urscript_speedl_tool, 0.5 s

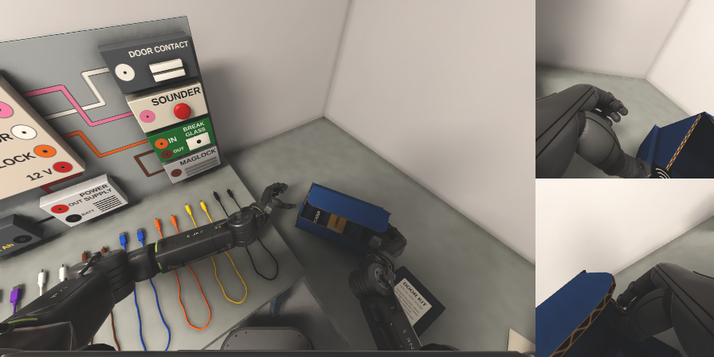R 332 545 279, 5 36 93, 100 1 -6, 0, tips 13 30 104, 19 43 105, 3 42 105, -10 47 101, -23 50 92. L 66 538 378, 87 41 27, 29 1 -96, 62, tips 12 -2 105, 18 -77 105, 3 -76 105, -11 -76 103, -23 -77 91. Base. Head 0 50. Camera 667, 0 77 64, 100 0 0

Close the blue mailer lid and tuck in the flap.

speedl(in_tool([0.000, -0.001, 0.000, 0.00, 0.00, 0.00]), a=5) # right
rq_move(254) # right
set_thumb([0.000, 0.000, 0.000]) # right
set_index([0.000, 0.000, 0.000]) # right
set_middle([0.000, 0.000, 0.000]) # right
set_ring([0.000, 0.000, 0.000]) # right
set_little([0.000, 0.000, 0.000]) # right
speedl(in_tool([0.066, -0.052, -0.015, -0.55, -0.19, 0.35]), a=5) # left
rq_move(60) # left
set_thumb([0.000, 0.000, 0.000]) # left
set_index([0.000, 0.000, 0.000]) # left
set_middle([0.000, 0.000, 0.000]) # left
set_ring([0.000, 0.000, 0.000]) # left
set_little([0.000, 0.000, 0.001]) # left
set_base([0.000, 0.000, 0.000])
set_head([0.00, 0.00])
